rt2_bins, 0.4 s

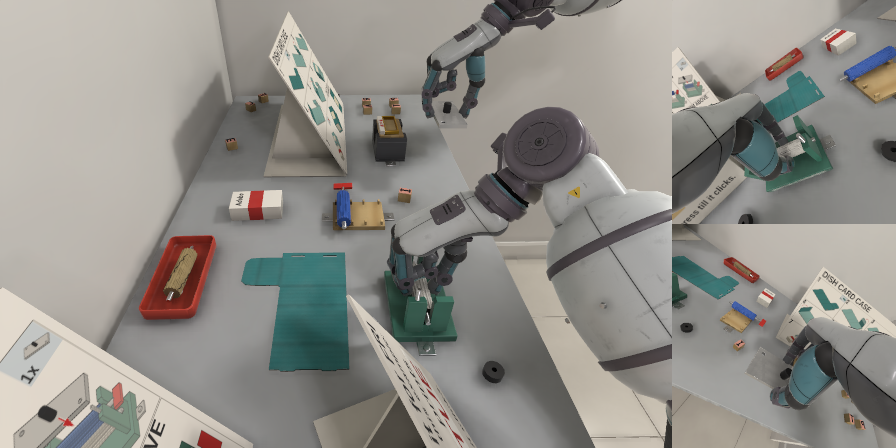R 722 -242 152, 0 0 -100, 93 36 0, 32, tips 22 22 154, 22 92 155, 9 56 78. L 681 167 47, -1 2 -100, -89 -45 0, 9, tips 22 -36 153, 24 -76 155, 9 -56 79. Camera 652 580 482, 28 -73 -63, -93 -36 -1

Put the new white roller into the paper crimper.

0 128 128 128 128 128 128 219 128 128 128 128 128 128 128 128 128 128 128 128 128 128 128 230 126 138 130 127 117 131 128 128 128
